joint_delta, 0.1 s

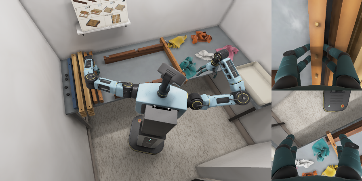R joints 145 80 -117 117 -69 110 128, 362 -348 316, 0 0 -100, 0 100 0, 112, tips 19 -66 131, 19 66 131, -19 66 131, -19 -66 131. L joints 63 90 -81 70 97 -73 -83, 358 643 53, 0 0 -100, -47 88 0, 23, tips 19 20 130, 19 -20 131, -19 -20 131, -19 20 131. Torso joints 681. Base. Camera -385 110 1245, 47 7 -88, 18 -98 2

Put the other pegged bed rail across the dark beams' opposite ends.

R501503500501499501499500i500500500 L525533535560478444535485t500477489i500535481m500532483r500467482 B500500500
